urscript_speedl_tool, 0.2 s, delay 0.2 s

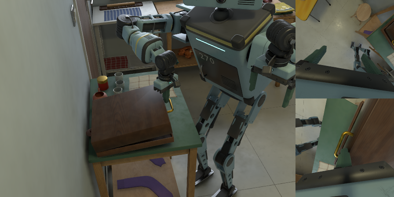R 38 843 1101, -1 100 -1, -72 -2 -70, 0. L 357 592 775, -1 100 0, -63 -1 78, 110. Base. Camera 998, -3 60 80, 100 6 0

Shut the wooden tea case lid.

speedl(in_tool([0.000, 0.000, 0.000, 0.00, 0.00, 0.00]), a=5) # right
rq_move(234) # right
speedl(in_tool([0.000, 0.000, 0.000, 0.00, 0.00, 0.00]), a=5) # left
rq_move(0) # left
set_base([0.007, -0.004, 0.00])
